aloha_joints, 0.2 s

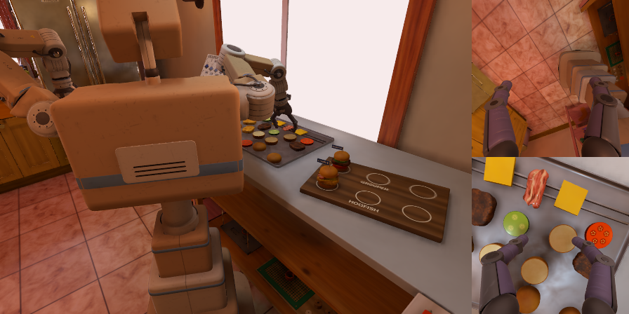R joints 108 -14 111 101 56 -1 -44, 434 -493 60, 24 -24 -94, -70 -72 0, 74, tips 0 -46 146, 0 45 147. L joints -22 136 38 115 -74 38 -124, 330 371 209, 0 0 -100, 0 -100 0, 126, tips 0 75 146, 0 -74 147. Torso joints 481. Base. Camera -713 -129 572, 87 -9 -49, -13 -99 -5
[-0.391, 2.372, 0.656, 2.013, -1.284, 0.671, -2.169, 1.00, 0.000, 0.075, 0.146, 0.000, -0.074, 0.147, 1.892, -0.237, 1.937, 1.771, 0.977, -0.018, -0.776, 0.58, 0.000, -0.046, 0.146, 0.000, 0.045, 0.147, 0.481, 0.000, 0.000, 0.000]

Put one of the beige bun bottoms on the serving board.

[-0.391, 2.372, 0.656, 2.013, -1.284, 0.671, -2.169, 1.00, 0.000, 0.075, 0.146, 0.000, -0.074, 0.147, 1.891, -0.228, 1.931, 1.784, 0.968, -0.012, -0.744, 0.58, 0.000, -0.046, 0.146, 0.000, 0.045, 0.147, 0.481, 0.000, 0.000, 0.000]
